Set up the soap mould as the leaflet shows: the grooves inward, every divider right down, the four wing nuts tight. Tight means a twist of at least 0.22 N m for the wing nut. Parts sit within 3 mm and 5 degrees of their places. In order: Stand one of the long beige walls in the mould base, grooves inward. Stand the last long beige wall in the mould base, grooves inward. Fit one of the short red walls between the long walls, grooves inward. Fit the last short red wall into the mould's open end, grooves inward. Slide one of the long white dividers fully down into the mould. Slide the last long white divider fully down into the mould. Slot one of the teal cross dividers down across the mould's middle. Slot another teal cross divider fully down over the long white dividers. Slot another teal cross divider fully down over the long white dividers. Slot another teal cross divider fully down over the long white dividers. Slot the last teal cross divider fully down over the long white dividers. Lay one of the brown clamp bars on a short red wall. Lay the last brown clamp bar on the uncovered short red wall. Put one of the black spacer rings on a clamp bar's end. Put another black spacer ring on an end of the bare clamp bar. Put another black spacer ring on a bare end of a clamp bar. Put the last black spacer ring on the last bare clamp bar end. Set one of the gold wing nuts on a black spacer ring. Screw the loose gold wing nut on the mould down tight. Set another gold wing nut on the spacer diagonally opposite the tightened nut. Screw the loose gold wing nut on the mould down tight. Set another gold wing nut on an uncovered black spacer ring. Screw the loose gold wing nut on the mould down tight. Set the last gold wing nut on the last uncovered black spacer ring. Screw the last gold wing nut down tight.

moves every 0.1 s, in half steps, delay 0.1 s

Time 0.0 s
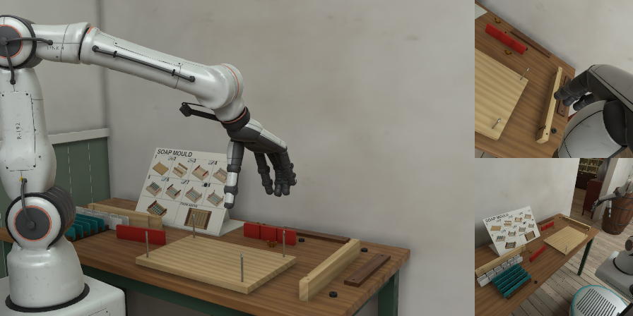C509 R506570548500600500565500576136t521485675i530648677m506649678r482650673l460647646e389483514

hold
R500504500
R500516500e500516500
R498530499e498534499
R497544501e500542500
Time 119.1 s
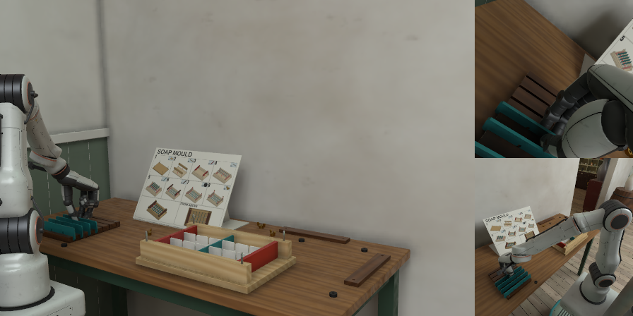C509 R356627707501600500558500581000t521554676i534575677m509576677r486557593l470556583e353511589

R501496498t504529488r500500496l501501496
R501480498r500500496l500501497
R501462498i497485494r500500496l500501497
R501450498r500501496l500501497
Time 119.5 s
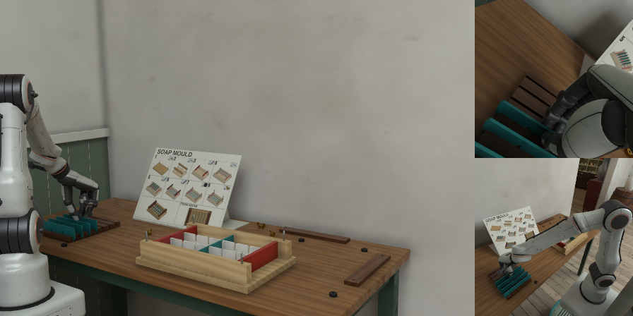C509 R356626707501600500558500581000t521556675i533575678m509575677r486557588l470557579e353511588

R500446500r500501496l500501497
R501454498
R501466498r499501496l500501497
R501480498
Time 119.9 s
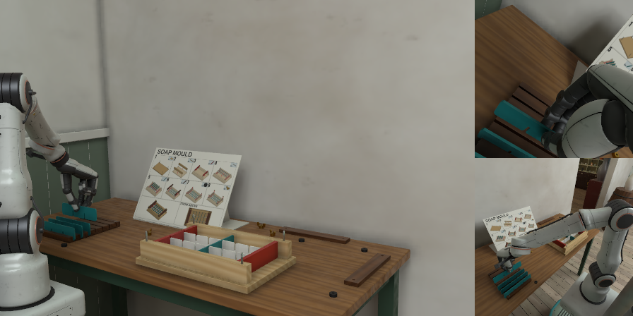C509 R356615707501600500558500581000t521556675i533575678m509575677r486558583l469559575e353510584

hold
Rt503528488r500502498l500500499
hold
R504496498
R510480492502502501500
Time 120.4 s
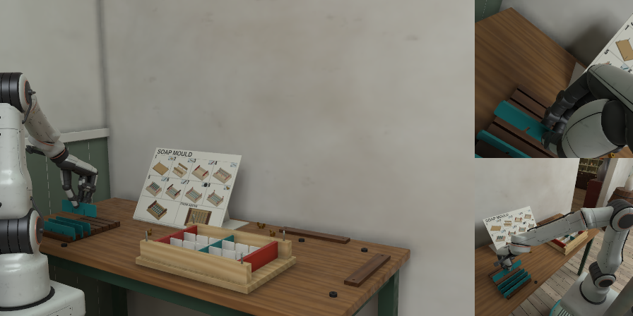C509 R356613707501600500558500581000t521556675i533575678m509575677r486560580l469559572e354510583

R520464484502506501500
R546468465501516498500
R570482447501524498500
R582490436500528500500
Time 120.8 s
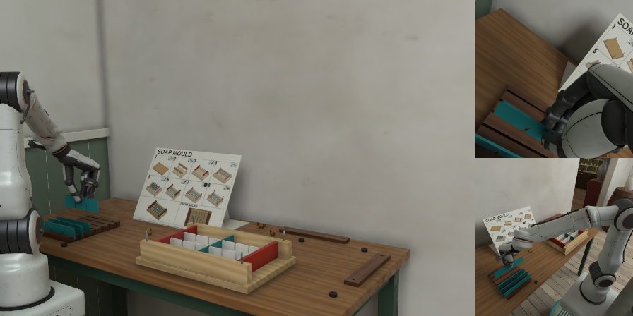C509 R361608704501600501563499578000t521556675i533575678m509575677r486560579l469559572e354509577

R587490435500528500500
R590492434499530497500
R589492432499530497500
R589492432499530497500
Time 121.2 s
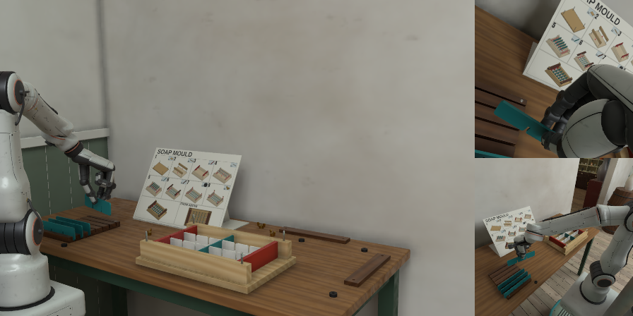C509 R382606689501600502580499561000t521556675i533575678m509575677r486560579l469559572e355509564

R589492432498530496500
R589492432498530496500
R588492433498530496500
R590492434498530496500
